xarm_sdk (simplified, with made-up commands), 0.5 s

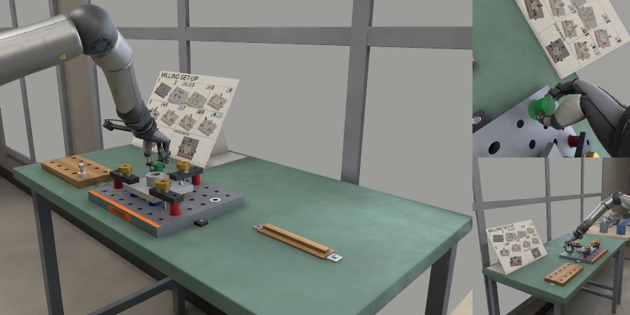R 584 -307 59, 1 -1 -100, 97 -25 1, 27, tips 12 19 104, 20 59 105, 5 59 105, -9 37 47. Base. Camera -479 -826 421, 93 25 -28, 27 -96 0
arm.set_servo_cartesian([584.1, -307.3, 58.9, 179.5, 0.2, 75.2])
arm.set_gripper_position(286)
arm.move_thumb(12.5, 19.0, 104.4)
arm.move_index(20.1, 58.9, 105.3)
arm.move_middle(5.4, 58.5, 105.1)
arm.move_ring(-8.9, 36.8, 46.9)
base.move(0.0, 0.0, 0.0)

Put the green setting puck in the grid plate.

arm.set_servo_cartesian([583.7, -307.6, 44.4, 179.6, 0.2, 75.1])
arm.set_gripper_position(129)
arm.move_thumb(13.6, 34.9, 100.5)
arm.move_index(19.0, 50.9, 103.4)
arm.move_middle(5.1, 51.6, 102.3)
arm.move_ring(-8.9, 36.8, 46.8)
base.move(0.1, 0.0, 0.0)
